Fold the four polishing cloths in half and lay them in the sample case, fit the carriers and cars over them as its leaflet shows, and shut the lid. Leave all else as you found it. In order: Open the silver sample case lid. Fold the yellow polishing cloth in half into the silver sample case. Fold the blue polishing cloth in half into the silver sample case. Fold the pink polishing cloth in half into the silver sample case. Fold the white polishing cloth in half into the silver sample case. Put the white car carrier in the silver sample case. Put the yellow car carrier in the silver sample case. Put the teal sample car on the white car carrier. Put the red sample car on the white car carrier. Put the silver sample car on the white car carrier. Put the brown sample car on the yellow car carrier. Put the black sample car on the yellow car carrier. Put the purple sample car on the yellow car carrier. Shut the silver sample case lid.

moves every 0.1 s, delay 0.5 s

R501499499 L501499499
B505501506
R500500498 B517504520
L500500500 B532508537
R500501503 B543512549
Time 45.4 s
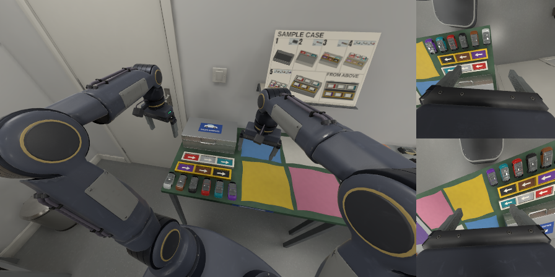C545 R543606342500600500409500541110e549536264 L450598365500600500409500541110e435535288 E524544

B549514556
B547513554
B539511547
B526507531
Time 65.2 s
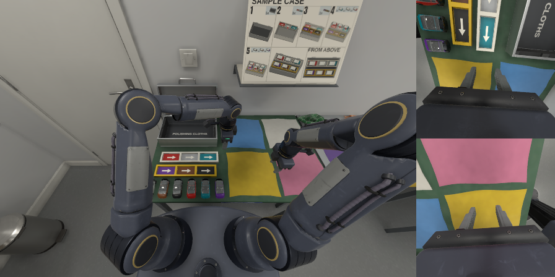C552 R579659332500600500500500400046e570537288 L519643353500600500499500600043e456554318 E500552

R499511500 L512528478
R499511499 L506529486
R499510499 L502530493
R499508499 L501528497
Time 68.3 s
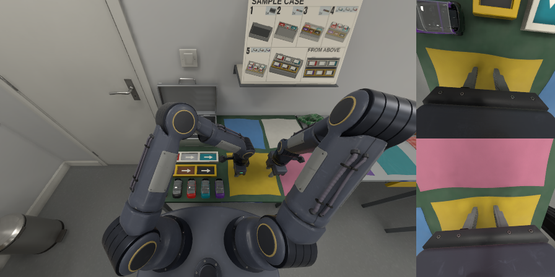C552 R579674333500600500500500400035e571544301 L534674333500600500499500600036e475564320 E500552

hold
R499501499500500500494 L499502499500500500495
hold
L499502499500500500497
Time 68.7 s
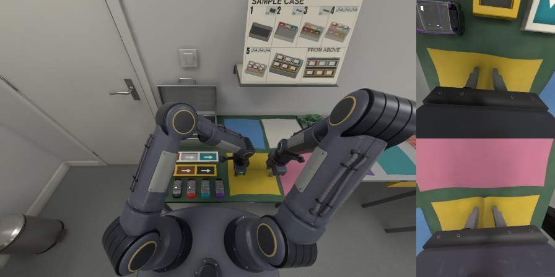C552 R579674333500600500500500400031e571544301 L534674333500600500499500600031e475564320 E500552

R499502499
R499502499500500500495 L499502499500500500496
R500501499
R500501499500500500497
hold
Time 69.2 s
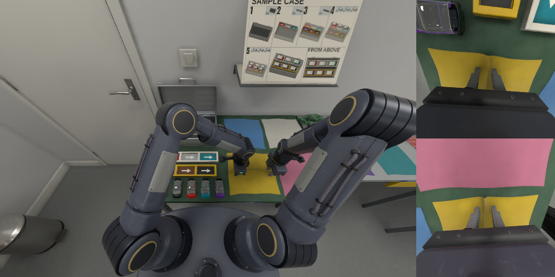C552 R579674333500600500500500400026e571544301 L534674333500600500499500600024e475564320 E500552

R499502499500500500496 L498503500500500500494
hold
R499501499 L498502499
hold
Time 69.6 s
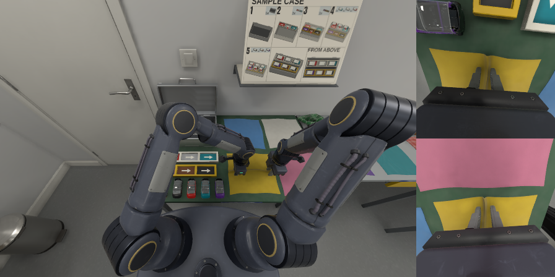C552 R579674333500600500500500400019e571544301 L534674333500600500499500600021e475564320 E500552

R499501499500500500495 L499502499500500500495
hold
R499502499500500500497
hold
R499501499500500500497 L498503499500500500497
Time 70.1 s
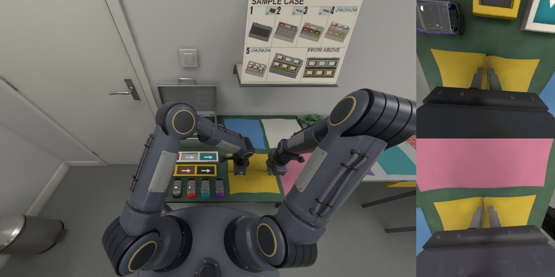C552 R579674333500600500500500400016e571544301 L534674333500600500499500600015e475564320 E500552

L498503499500500500504
R499502498500500500505
L498502499
R499501498499500500495 L498502499500500500490
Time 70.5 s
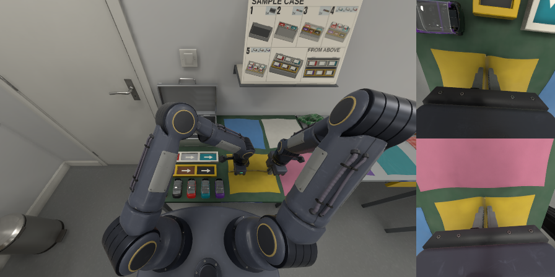C552 R579674333500600500500500400007e571544301 L534674333500600500499500600011e475564320 E500552

hold
R499502498500500500500
hold
L499503499
